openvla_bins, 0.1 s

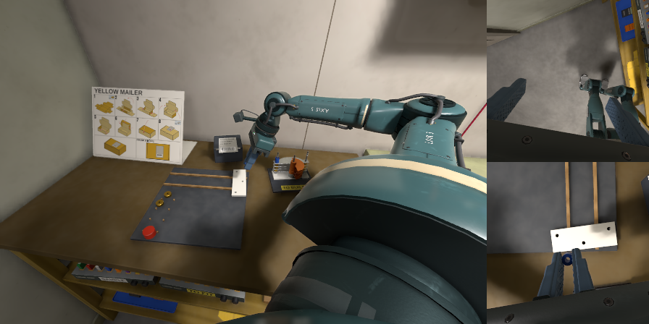R 15 5 615, -37 76 53, -8 -60 80, 13. L -559 204 -35, 0 80 60, 67 -45 59, 110. Base. Head -48 37. Camera 501, 0 -80 -60

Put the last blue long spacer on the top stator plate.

146 122 132 128 128 128 16 128 128 128 128 128 128 255 128 128 128 128 128
